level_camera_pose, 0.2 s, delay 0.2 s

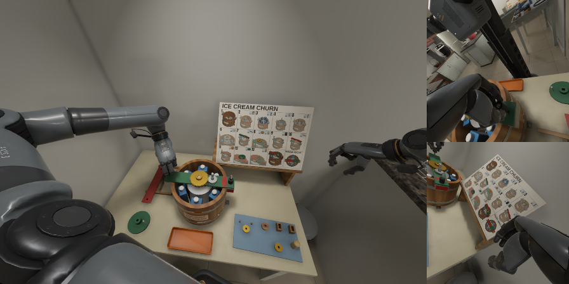R 470 422 327, 0 100 1, -47 -1 88, 30, tips 17 24 124, 26 70 124, 6 70 125, -13 40 67. L -198 502 374, -1 100 -1, -51 1 86, 12, tips 17 -32 123, 25 -63 124, 6 -58 125, -14 -42 57. Base. Camera 746, 0 67 74, 100 0 0
R617606332500600501453499588030t500500500i500500500m500500500r500500500 L450625344499600499449501586012t500500500i500500500m500500500r500500500 B500500500

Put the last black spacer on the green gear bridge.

R618606332500600501453499588030 L450628343499600499449500586000t502485496i499509497m500506497
